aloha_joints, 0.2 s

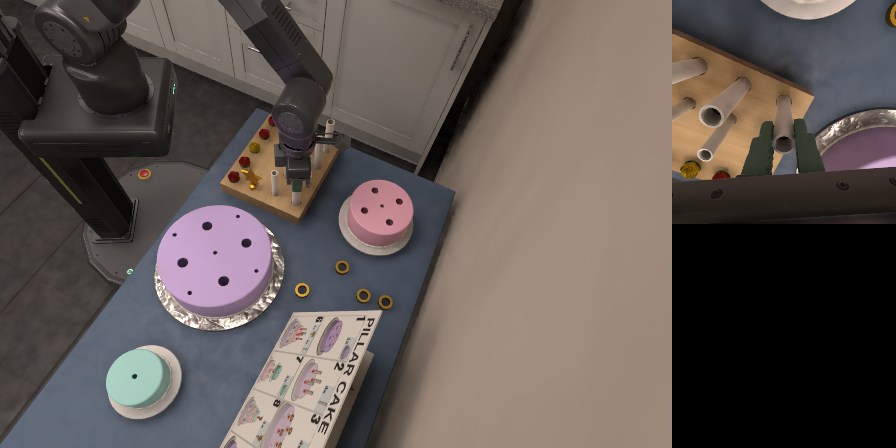R joints 25 45 93 0 42 -25, 466 -258 125, 0 0 -100, 0 -100 0, 18. Torso joints 472. Base. Camera 427 -753 869, 14 46 -88, 99 -9 11
[0.430, 0.791, 1.615, 0.005, 0.732, -0.435, 0.17, 0.472, 0.000, 0.000, 0.000]

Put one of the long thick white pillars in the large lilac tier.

[0.431, 0.757, 1.614, 0.005, 0.766, -0.436, 0.09, 0.472, 0.000, 0.000, 0.000]
